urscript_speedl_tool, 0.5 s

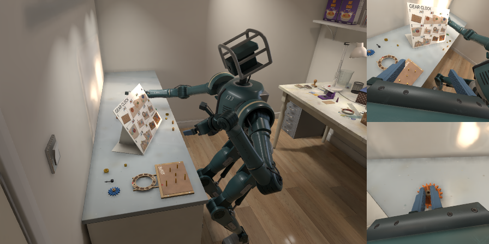R -427 806 1545, -69 57 -44, -54 0 84, 14. L 67 538 921, -49 55 68, 76 -11 64, 110. Base. Camera 836, 1 49 87, 100 -2 0

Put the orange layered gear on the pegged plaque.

speedl(in_tool([0.092, 0.026, -0.150, 0.05, 0.00, -0.04]), a=5) # right
rq_move(255) # right
speedl(in_tool([0.000, 0.000, 0.000, 0.00, 0.00, 0.00]), a=5) # left
rq_move(0) # left
set_base([0.000, 0.000, 0.000])
